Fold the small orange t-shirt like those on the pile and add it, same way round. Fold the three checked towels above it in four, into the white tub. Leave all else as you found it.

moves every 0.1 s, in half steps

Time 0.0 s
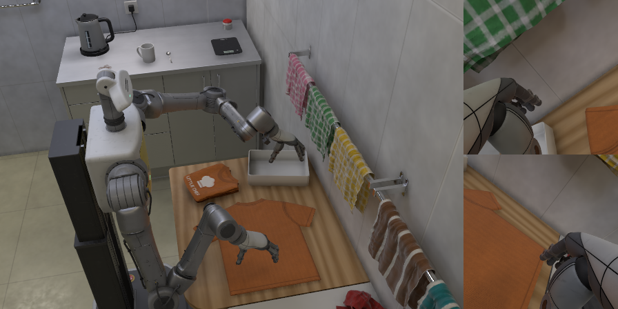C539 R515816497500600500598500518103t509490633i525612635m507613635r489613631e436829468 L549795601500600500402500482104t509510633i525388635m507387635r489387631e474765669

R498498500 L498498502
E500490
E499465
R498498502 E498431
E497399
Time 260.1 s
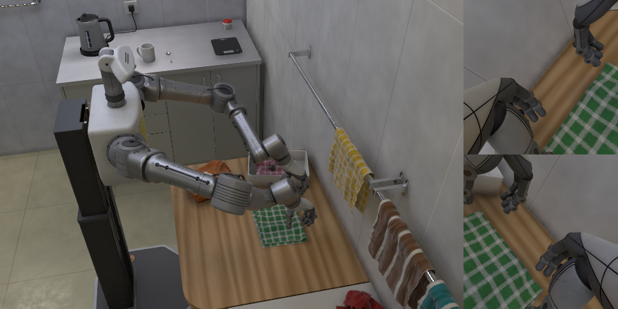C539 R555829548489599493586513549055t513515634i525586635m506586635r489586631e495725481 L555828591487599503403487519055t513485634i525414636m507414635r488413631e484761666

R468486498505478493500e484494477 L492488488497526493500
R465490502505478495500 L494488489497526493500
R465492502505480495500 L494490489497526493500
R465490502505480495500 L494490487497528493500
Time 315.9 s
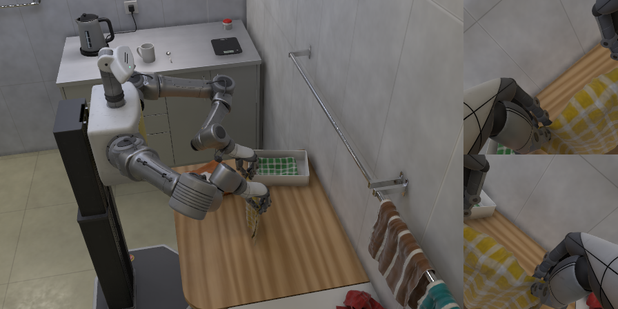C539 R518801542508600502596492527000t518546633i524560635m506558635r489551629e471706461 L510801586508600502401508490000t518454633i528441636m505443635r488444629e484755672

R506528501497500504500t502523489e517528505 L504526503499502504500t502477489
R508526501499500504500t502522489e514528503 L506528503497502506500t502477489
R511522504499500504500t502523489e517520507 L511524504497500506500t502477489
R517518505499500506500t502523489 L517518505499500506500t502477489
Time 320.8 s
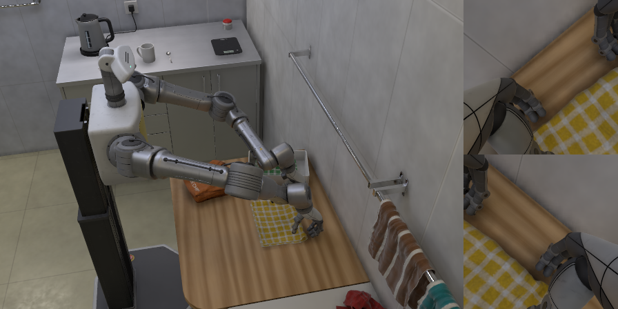C539 R563842549468595494591532525055t513515634i525587635m507586636r489587632e504728498 L555842594468595494406468491055t513485634i525414636m507414635r488414632e483766657

R502490502 L502490502
R502490502501500496500 L501492504501500496500
R502488502501500496500 L502490502501500496500
R502488502501500496500 L502490502501500496500
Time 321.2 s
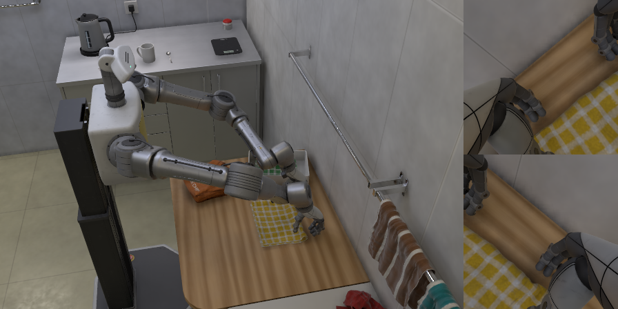C539 R564840549470595495592530525055t513515634i525587635m507586635r489587632e504728497 L556840594470595494405470491055t513485634i525414636m507414635r488414632e483765658

R500488502501500496500 L502488502501500496500
R500490502501500496500 L500488502501500496500
R500490502501500494500 L500488502501500496500
R500490502 L500490502501500496500
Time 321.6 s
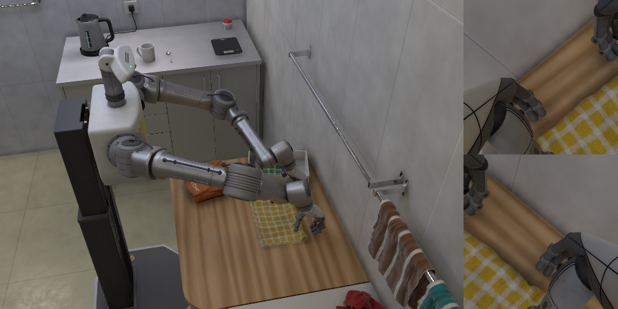C539 R565838550474596495593527526055t513515634i525587635m507586635r489587632e503728496 L557838594473596495404473491055t513485634i525414636m507414635r488414632e484764658

hold
hold
hold
R494492501500496498500 L496492499500504498500
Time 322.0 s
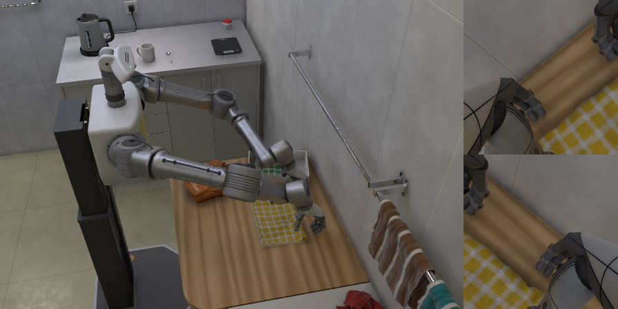C539 R565838550474597496593526526055t513515634i525587635m507586635r489587632e503727495 L557838594474597495404474491055t513485634i525414636m507414635r488414632e484764659

R488486500501494496500 L494486499501508496500
R482478499501490494500 L492478497501512494500
R476474500501484492500 L492474497499518492500
R472470499502480490500 L493470495500522490500
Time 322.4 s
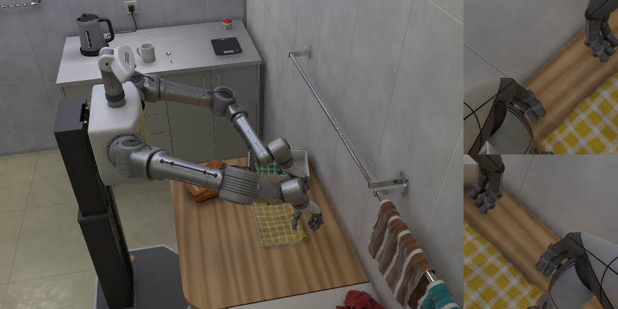C539 R562834549479598494592522533055t513515634i525587635m507586635r489587632e500725491 L556834593478598498402478499055t513485634i525414636m507414635r488414632e484763662

R468470498502480488500 L491470492502524488500
R466474496502478488500 L492472490502524488500
R466480496502478490500 L492478488500526490500
R466484498503478492500 L492484490498526491500e502490513
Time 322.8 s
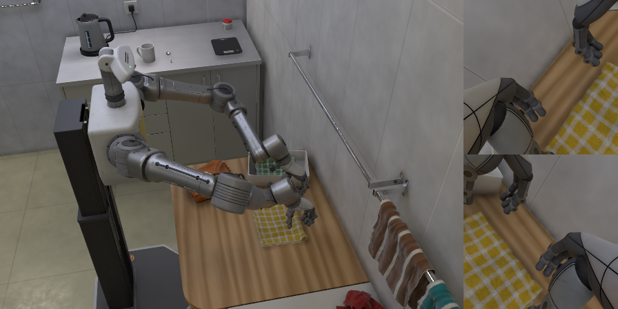C539 R556829548489599493586513549055t513515634i525587635m507586635r489587632e495724482 L555829591487599502403487519055t513485634i525414636m507414635r488414632e484760666

R467486500505478495500 L492486490497526493500
R465488502505478495500e487492483 L494488489495526493500
R465490502505480495500e488494486 L494488487495528493500
R465490504505480497500e487500483 L492490486497528493500
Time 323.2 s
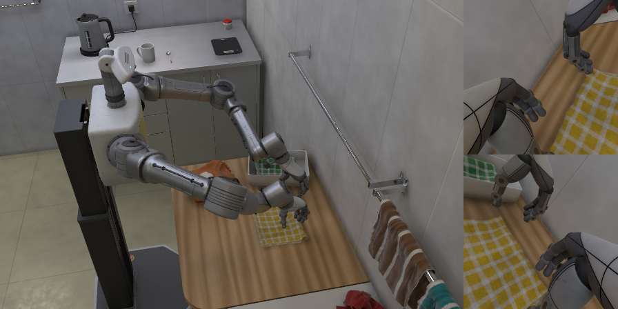C539 R549827548494600495578508562055t513515634i525587635m507586635r489587632e491723476 L555827588492600502408492538055t513485634i525414636m507414635r488414632e484759669

R465490504505478497500e487502483 L492490486497526493500
R462494505505478495500e487504483 L493492484495526493500
R462494505505478495500e488504486 L495492485495526493500
R464496506505480497500 L494494487497524495500
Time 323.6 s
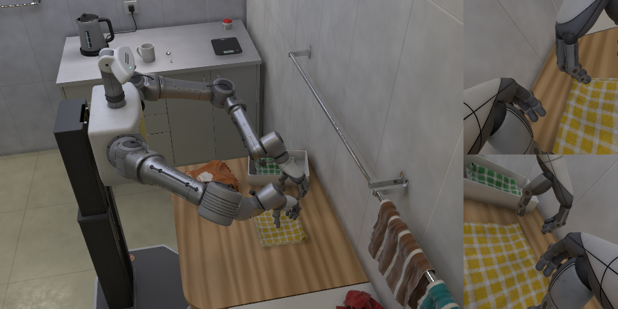C539 R542825549498600498567503574055t513515634i525587635m507586635r489587632e487723471 L554825585498600501417497555055t513485634i525414636m507414635r488414632e484758670

R470496507505484497500 L494496487497520495500
R477498506505488497500 L496496489497516495500
R483498505502492498500 L497498493498512498500
R489498502
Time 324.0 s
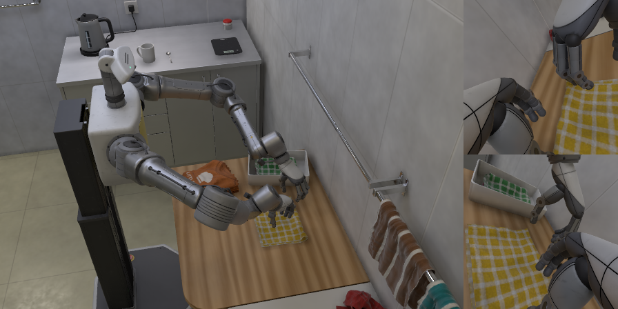C539 R538825550500600500561500579055t513515634i525587635m507586635r489587632e485725468 L554825582500600500423500564055t513485634i525414636m507414635r488414632e484757670

R495498503500498500500
R498498502
L496498501
R496498501
R490498508500496500500 L499498496500504500500
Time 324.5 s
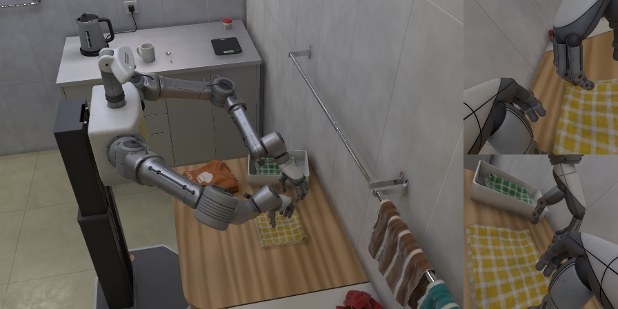C539 R538825550500600500561500579055t513515634i525587635m507586635r489587632e485724468 L554825582500600500423500564055t513485634i525414636m507414635r488414632e484757670

R485498517500492500500 L501498492500510500500
R478500529500486500500 L503500484500516498500
R471502533500482500500 L504502478498520498500
R466506539500478500500 L505504474500524500500
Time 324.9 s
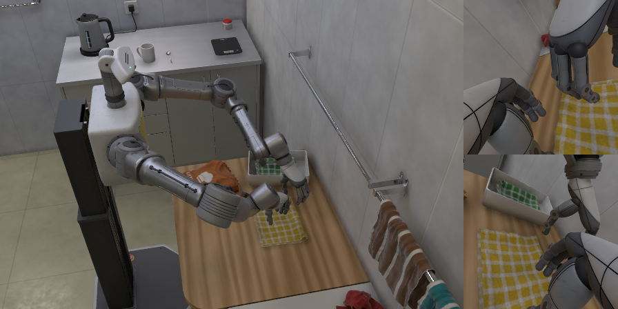C539 R534826555500600500553500585055t513515634i525587635m507586635r489587632e487724470 L555826579500600500430500572055t513485634i525414636m507414635r488414632e485756667

R464508540500474500500 L507506475500528500500
R466510539500472500500 L505510474500530500500
R469514533500474500500 L506514479500530500500e505494450
R474518530500474500500 L503516482500530500500
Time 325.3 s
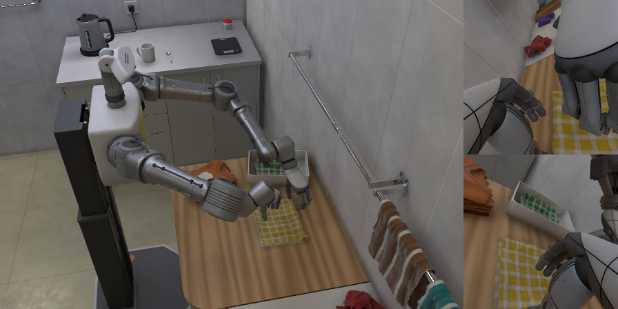C539 R528828562500600500538500592055t513515634i525587635m507586635r489587632e491724475 L556828574500600500444500583055t513485634i525414636m507414635r488414632e487754658

R477520524500474500500 L503516486500530498500
R485520517500474500500 L500520490500530498500
R488522512500474500500 L499522494500528500500
R493528507500482500500 L496528497500520500500
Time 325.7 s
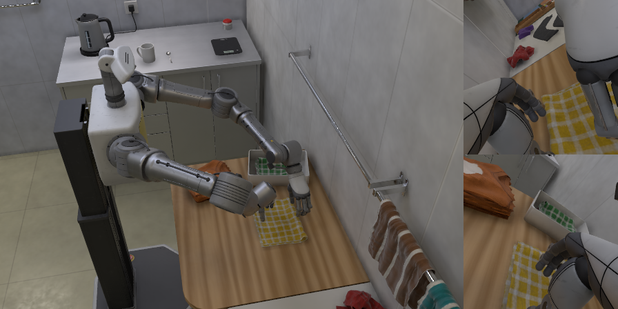C539 R524833566500600500518500598055t513515634i525587635m507586635r489587632e495723482 L558833571500600500466500594055t513485634i525414636m507414635r488414632e486758649

R495532503500490502500 L496532501500512500500
R498538502 L496536501
R498538502 L496536501
R496532501 L494532501
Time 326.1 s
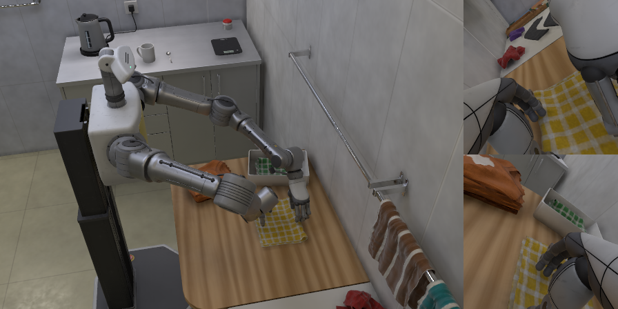C539 R524841567499600500513500599055t513515634i525587635m507586635r489587632e498729485 L558841570499600500471500596055t513485634i525414636m507414635r488414632e484764643

R498522502 L495522503
R498512502
hold
hold
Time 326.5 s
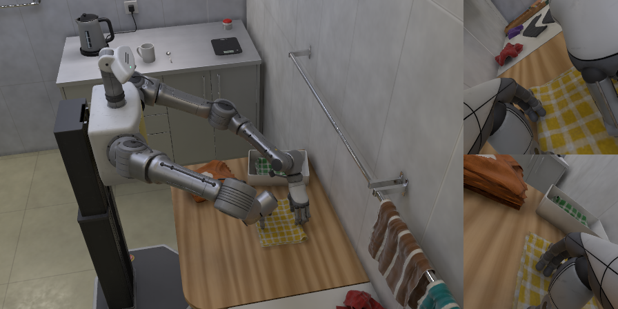C539 R524844567499600500514500599055t513515634i525587635m507586635r489587632e498732485 L558844571500600500471500596055t513485634i525414636m507414635r488414632e484766642

hold
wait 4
R498500502
R498502502 L493500503
R498506502 L493502503
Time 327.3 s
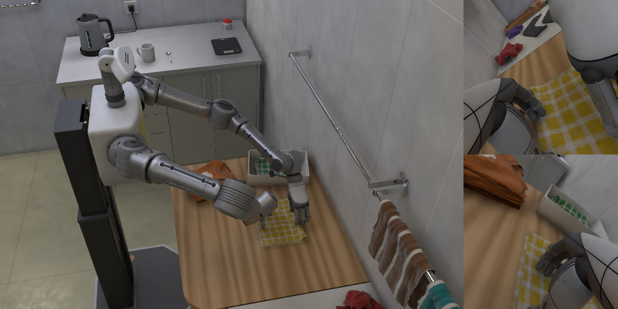C539 R524845567499600500514500599055t513515634i525587635m507586635r489587632e498733485 L558844571500600500471500596055t513485634i525414636m507414635r488414632e484766642

R498508502 L495504503
R496508501 L496504501
R496506501 L496504501
R498506502 L496502501
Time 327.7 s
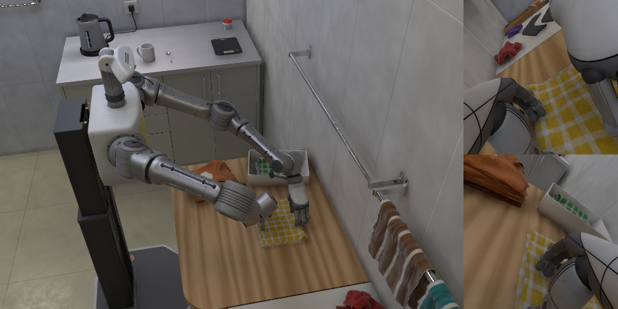C539 R524846567499600500514500599055t513515634i525587635m507586635r489587632e498735484 L558846571500600500471500596055t513485634i525414636m507414635r488414632e483767641

R498506502 L496502501
R498508500 L496502501
L496504501
R498506500t500501500i500500501 L495506503
